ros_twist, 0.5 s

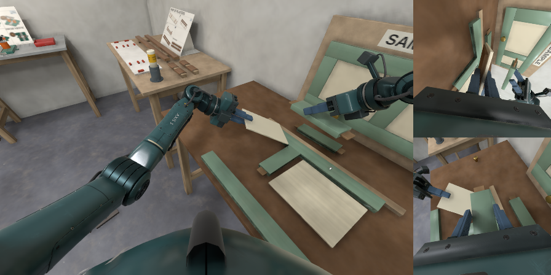R 522 -321 202, 64 32 -70, 43 -90 -2, 49. L 571 -143 119, -1 -91 -42, 0 -42 91, 12. Base. Head 0 45. Camera 111 0 489, 71 0 -70, 0 -100 0

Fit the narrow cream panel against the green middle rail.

right_twist: {linear: {x: 0.000, y: 0.000, z: 0.000}, angular: {x: 0.00, y: 0.00, z: 0.00}}
right_gripper: {position: 0.039}
left_twist: {linear: {x: -0.044, y: -0.008, z: 0.007}, angular: {x: 0.10, y: 0.00, z: 0.51}}
left_gripper: {position: 0.000}
cmd_vel: {linear: {x: 0.000, y: 0.000}, angular: {z: 0.000}}
head: {pan: 0.00, tilt: 0.00}
